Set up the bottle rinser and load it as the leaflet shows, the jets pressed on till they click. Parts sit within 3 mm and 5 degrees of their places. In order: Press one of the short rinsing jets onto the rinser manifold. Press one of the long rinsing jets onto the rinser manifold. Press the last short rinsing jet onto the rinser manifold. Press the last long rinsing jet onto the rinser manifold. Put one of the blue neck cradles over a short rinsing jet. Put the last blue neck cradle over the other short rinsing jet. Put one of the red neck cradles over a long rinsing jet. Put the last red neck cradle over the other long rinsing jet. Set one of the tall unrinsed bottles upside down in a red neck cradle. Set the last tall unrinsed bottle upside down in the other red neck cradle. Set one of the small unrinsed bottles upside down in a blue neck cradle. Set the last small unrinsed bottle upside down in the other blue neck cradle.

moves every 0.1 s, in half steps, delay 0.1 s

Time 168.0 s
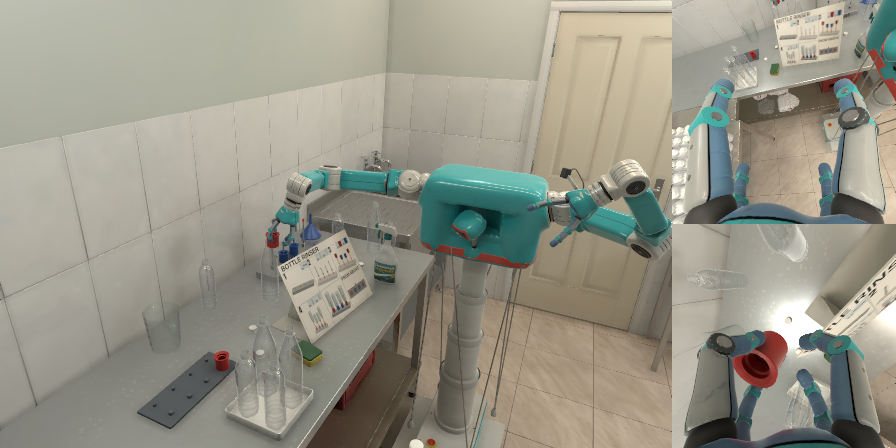C523 R452673627465594501564524427050t500465623i528500621m500528621r463500623e494636691 L638617533431567527504466594126t500573623i573500623m500427623r427500623e718631543

Rt500509498i497500500m500497500r514500497 B473500502
Rt500507499i503500502m500503502r510500498 B482500502
Rt500504499i508500502m500508502r507500499
Rt500503500i508500502m500508502r505500499
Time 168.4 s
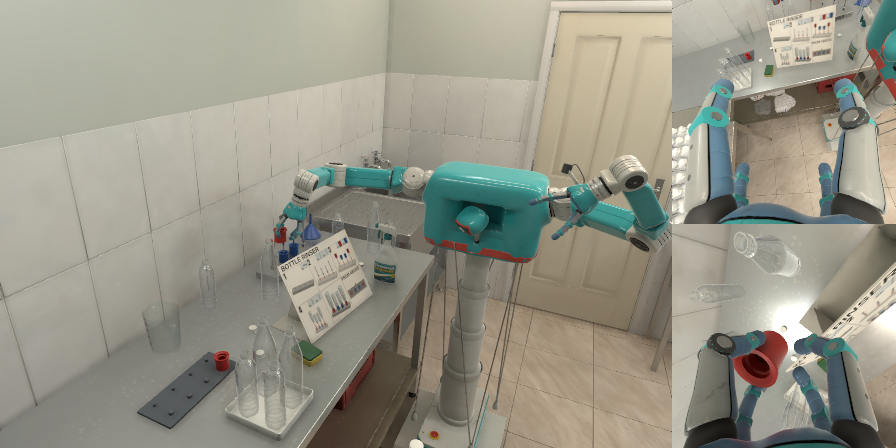C523 R457673636465594501564524427046t500464623i524500621m500524621r463500623e499636701 L643617542431567527503466594126t500573623i573500623m500427623r427500623e724631554

Ri507500501m500507501r505500499
Rt500502500i505500501m500505501r504500500
Rt500503499i502500500m500502500r505500499
Rt500506498i498500499m500498499r508500498
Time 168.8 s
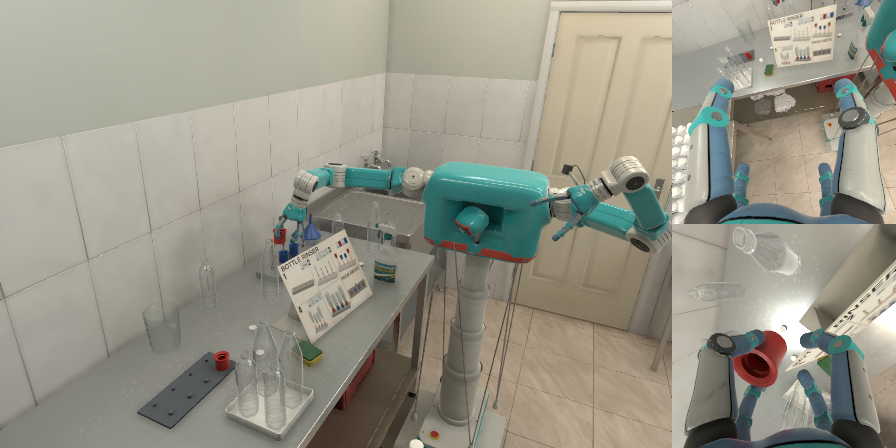C523 R457674634465594501565524428055t500463623i532500622m500532622r462500624e499636701 L643617541431567527503465594126t500573623i573500623m500427623r427500623e725631554

Rt500509498i493500498m500493498r513500497
Rt500511497i489500497m500489497r517500496
Rt500511497m500490497r518500495
Rt500509498i497500500m500497500r514500497
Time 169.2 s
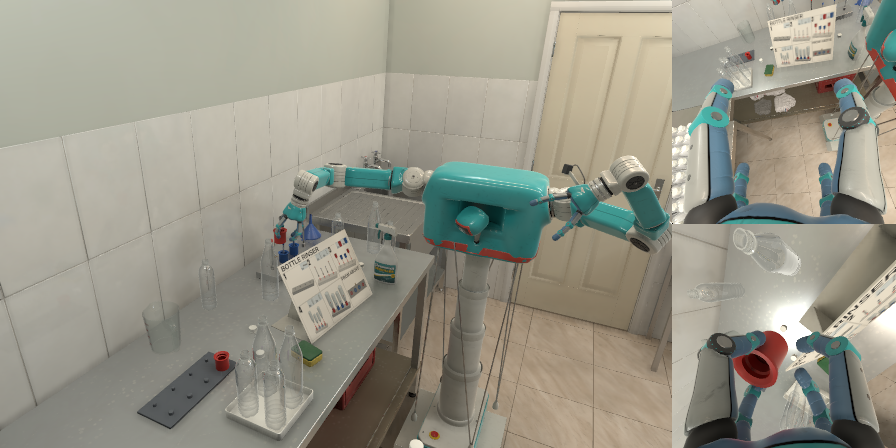C523 R457674634465594501565524428048t500465623i526500621m500526621r463500623e499636701 L643617541431567527503466594126t500573623i573500623m500427623r427500623e725631554

R502496505t500506499i504500502m500504502r510501498 B500500500
R495494520500504500500t500504499i507500502m500507502r508501498
R488490541500510500500t500503500i507500502m500508502r506501499
R482490571498514499500t500503500i506500501m500506501r505501499
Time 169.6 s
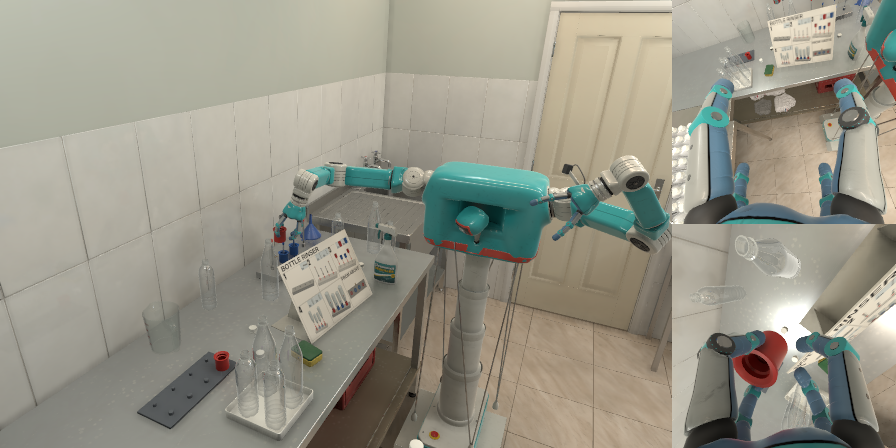C523 R456673637466594502563525426049t500464623i527500621m500527621r463500623e499636702 L643617541431567527503465594126t500573623i573500623m500427623r427500623e725631554

R477492595498516499500t500503500i505500501m500505501r504501500
R473496609498516499500i502500500m500502500r505501499
R473500610498516499500t500506499i498500500m500498500r509501499
R472504608498516499500t500507498i495500499m500495499r511501498
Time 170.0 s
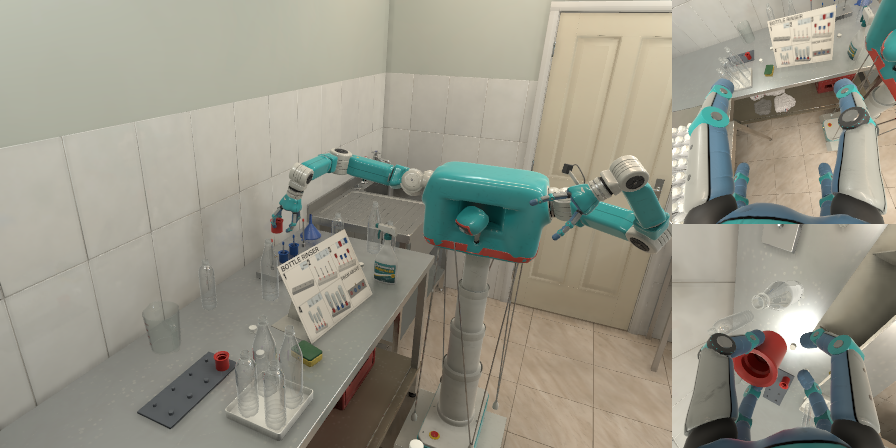C523 R452672654466594504555523420055t500464623i532500622m500532622r462500623e503626716 L643617541431567527503466594126t500573623i573500623m500427623r427500623e725631554

R472508608500516500500t500507498i495500499m500495499r511501498
R471512610500516500500t500506498i499500499m500499499r509501498
R472518608498516499500t500504499i502500500m500502500r507501498e531448509
R472526608498516499500t500503500i504500501m500504501r505501499
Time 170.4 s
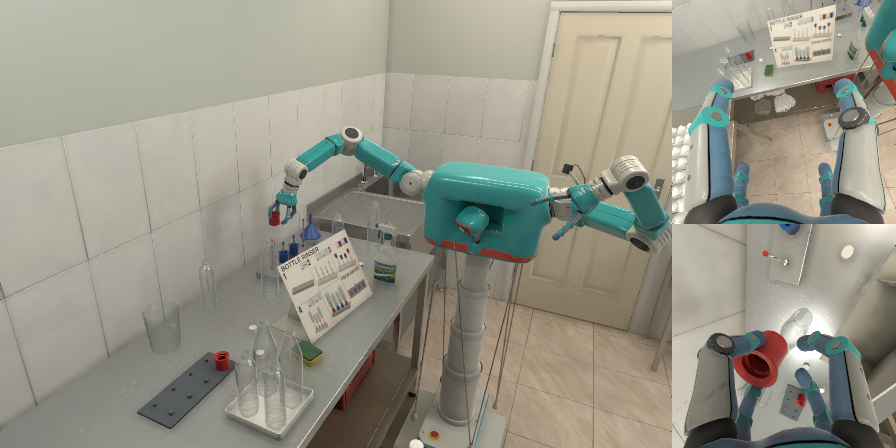C523 R445675680468594508544523413050t500464623i528500621m500528621r462500623e513606722 L643617541431567527503466594126t500573623i573500623m500427623r427500623e725631554

R473536604500516500500r506501499
R476548599500514500500t500506499i498500500m500498500r510501498
R478560589500514500500t500508498i495500499m500495499r512501498
R482572571500512500500t500507498i496500499m500496499r511501498
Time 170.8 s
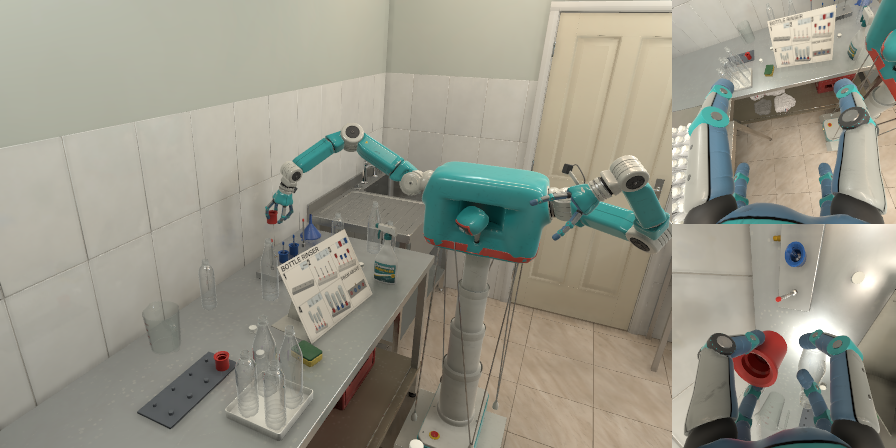C523 R440683700469595510536522409053t500464623i531500622m500530622r462500623e515603724 L643617541431567527503466594126t500573623i573500623m500427623r427500623e725631554

R486582555500510500500t500505499i501500500m500501500r508501499
R492574533500508500500t500504500i504500501m500504501r506501499
R498554514t500503500i505500501m500505501r505501499
R500528504500502500500t500503500i504500501m500504501r504501499
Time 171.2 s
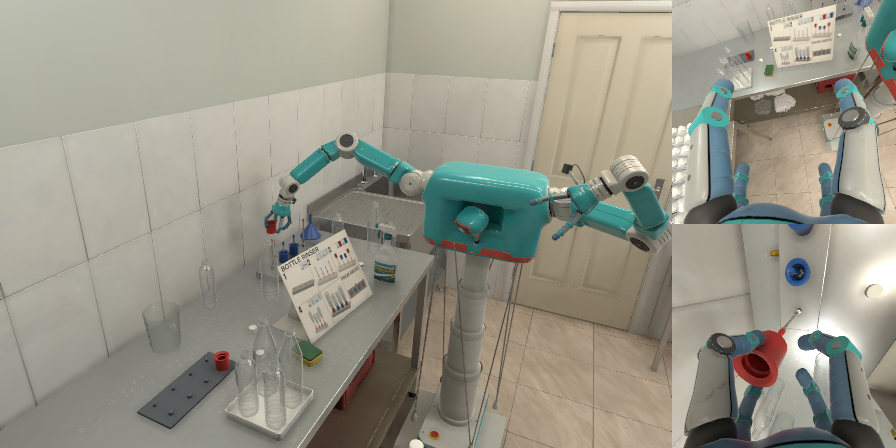C523 R437699712470595512528521406051t500464623i529500622m500529622r462500623e512611725 L643617541431567527503466594126t500573623i573500623m500427623r427500623e725631554

R502508501t500502499i503500500m500503500r504501499
Rt500503499i501500500m500501500r505501499
Rt500505499i498500500m500498500r508501499
Rt500509498i493500498m500493498r513501497
